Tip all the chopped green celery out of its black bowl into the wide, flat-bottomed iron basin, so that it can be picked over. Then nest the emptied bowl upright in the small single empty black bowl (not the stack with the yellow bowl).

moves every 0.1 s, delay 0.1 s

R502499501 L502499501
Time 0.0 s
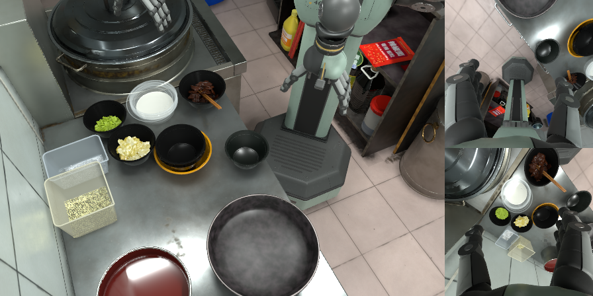C555 R441665478500600499593500464126t500425645i523574647m500574647r477574647e485592542 L555671410499600500407499536126t500576645i523426647m500426647r477426647e621596453

R499500504498501501500t500503500i500496500m500496500r500496500 L503499500
R496503508494504502500t500507500i500493500m500493500r500493500 L505499499
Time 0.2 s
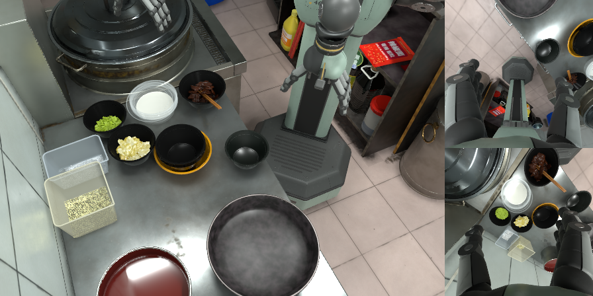C555 R441665478500600499593500464126t500425645i523574647m500574647r477574647e485592542 L555671410500600500407499536126t500576645i523426647m500426647r477426647e621596453

R492506512490506503500t500510500i500490500m500490500r500490500 L510499499
R489508515488507503500t500510500i500490500m500490500r500490500 L515499497
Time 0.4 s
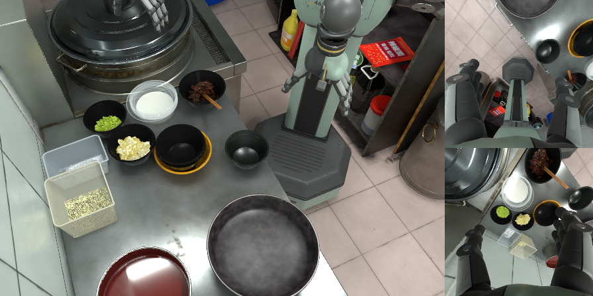C555 R439667480498600493592499460121t500430646i523568647m500568647r477568647e482594548 L556671409500600500407499536126t500576645i523426647m500426647r477426647e621596453

R487509515486508503500t500509499i500490499m500490499r500490499e485523545 L519499495
R485511514485509503500t500507499i500490499m500490499r500490499e489525546 L521500493
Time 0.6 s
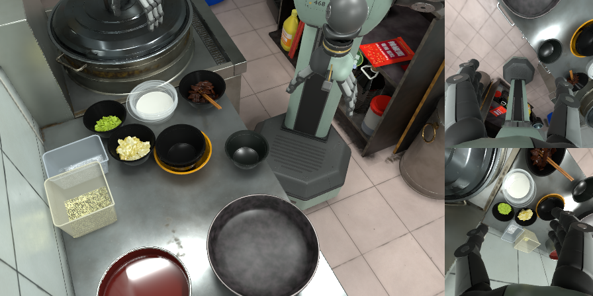C555 R436669483495599483589497455108t500436646i523561647m500561647r477561647e478599558 L559670408499600500407499536126t500576645i523426647m500426647r477426647e624595452

R483514514485510503500t500506500i500489500m500489500r500489500e488532545 L522500492
R481516514485510503500t500506500i500489500m500489500r500489500 L522500492
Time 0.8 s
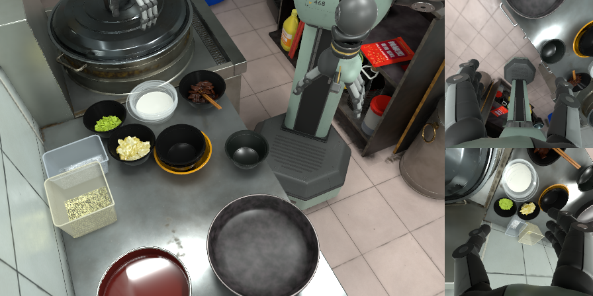C555 R432671486492596473586493450098t500440645i523555646m500555646r477555646e476604569 L563671407499600500407499536126t500576645i523426647m500426647r477426647e627594452

R479518513484510502500t500508500i500489500m500489500r500489500 L522499493
R477519512484510502500t500509500i500489500m500489500r500489500 L521499493
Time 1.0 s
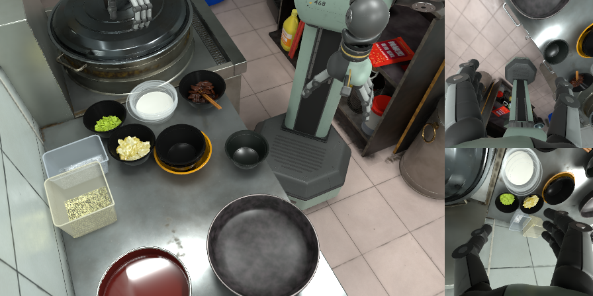C555 R427675488488592462582488444088t500442645i523548647m500548647r477548647e473613579 L568671405499600500407499536126t500576645i523426647m500426647r477426647e631594451

R476522510485510501500t500509500i500489500m500489500r500489500 L521499493
R476526508486511500500t500509500i500495500m500495500r500495500 L520499493
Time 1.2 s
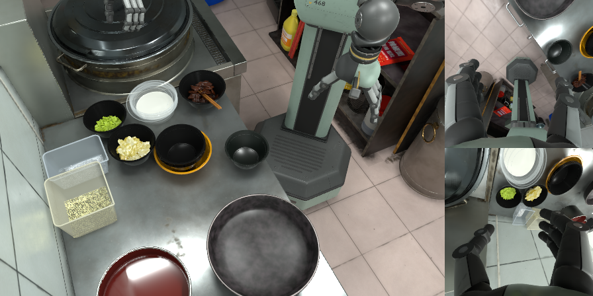C555 R421680491484586452578482440077t500447645i523542647m500542647r477542647e471623587 L572671403499600500407499536126t500576645i523426647m500426647r477426647e634594450

R475531506486511499500t500510500i500496500m500496500r500496500 L516500495
R472536505486512498500t500510500 L511500497
